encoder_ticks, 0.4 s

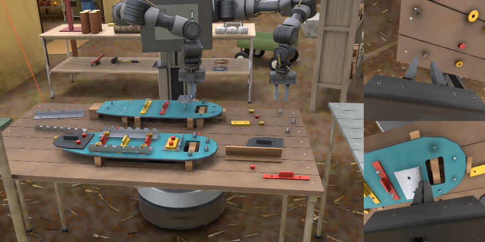R joints 102 -8 -110 92 -68 11 22, 456 47 115, 0 0 -100, 20 98 0, 2. L joints 106 61 -126 109 -67 0 -53, 443 447 76, 0 0 -100, -15 -99 0, 32. Torso joints 730. Base. Camera 2108 -79 734, -91 4 -41, 6 100 -3
3204,1952,796,3095,1275,2168,2299,2,3253,2740,613,3292,1289,2050,1447,32,730,0,0,2048

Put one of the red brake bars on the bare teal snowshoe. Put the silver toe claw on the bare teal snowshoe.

3190,1947,787,3088,1281,2157,2298,0,3235,2737,612,3282,1303,2041,1442,32,730,0,0,2048
